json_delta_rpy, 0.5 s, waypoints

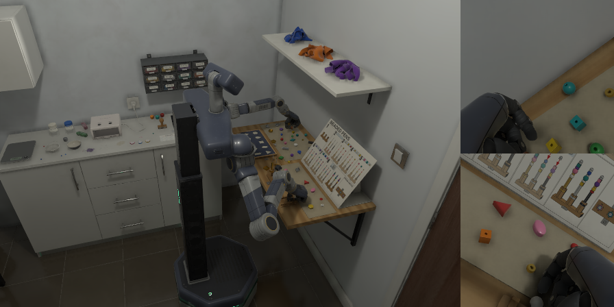R 393 -182 859, 0 14 -99, 100 0 0, 13, tips 18 27 106, 18 67 108, 6 43 74, -10 40 66, -22 39 60. L 648 432 892, 0 0 -100, -100 -3 0, 11, tips 17 -28 107, 17 -66 108, 6 -43 74, -10 -40 66, -21 -39 59. Base. Camera -297 -1358 2062, 23 79 -57, 96 -28 0

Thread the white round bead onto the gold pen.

{"right": {"position": {"x": 0.2, "y": -0.2, "z": -0.6}, "grip": 0.03, "thumb": {"thumb_x": 0.3, "thumb_y": 5.0, "thumb_z": -0.1}, "index": {"index_x": 1.1, "index_y": -10.4, "index_z": 0.2}, "middle": {"middle_x": -0.4, "middle_y": 0.2, "middle_z": -0.5}, "ring": {"ring_x": 0.0, "ring_y": 0.0, "ring_z": 0.1}, "little": {"little_x": 0.6, "little_y": -0.3, "little_z": -0.8}}, "left": {"position": {"x": 0.2, "y": 0.0, "z": -0.1}, "thumb": {"thumb_x": -0.1, "thumb_y": -0.1, "thumb_z": 0.0}, "index": {"index_x": -0.1, "index_y": 0.3, "index_z": 0.0}, "middle": {"middle_x": 0.0, "middle_y": 0.0, "middle_z": 0.1}, "ring": {"ring_x": 0.0, "ring_y": -0.1, "ring_z": 0.2}, "little": {"little_x": 0.6, "little_y": 0.0, "little_z": 0.7}}}
